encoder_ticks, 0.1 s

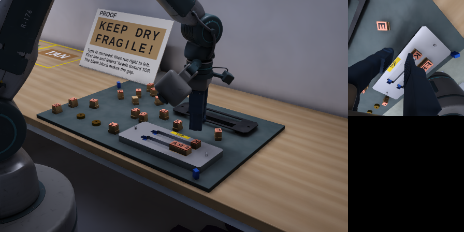R joints 19 22 112 0 47 -133, 488 -155 80, -1 0 -100, -91 -41 1, 28. Torso joints 125. Base. Camera -260 -699 523, 70 58 -41, 64 -77 1
2261,2298,3324,2048,2577,533,28,125,0,0,2048

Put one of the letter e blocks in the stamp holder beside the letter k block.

2258,2371,3219,2052,2606,395,28,125,0,0,2048
